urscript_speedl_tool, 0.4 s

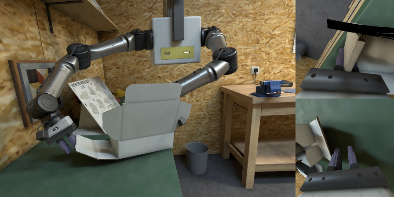R -292 283 525, 43 90 -1, -84 40 -36, 20. L 53 322 651, -7 100 -3, -92 -8 -39, 9. Base. Camera 343, -1 22 97, 100 6 0

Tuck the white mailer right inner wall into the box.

speedl(in_tool([0.006, -0.114, -0.019, -0.25, -0.01, -0.04]), a=5) # right
rq_move(200) # right
speedl(in_tool([0.000, 0.004, 0.001, 0.17, 0.00, 0.00]), a=5) # left
rq_move(255) # left
set_base([0.000, 0.000, 0.000])
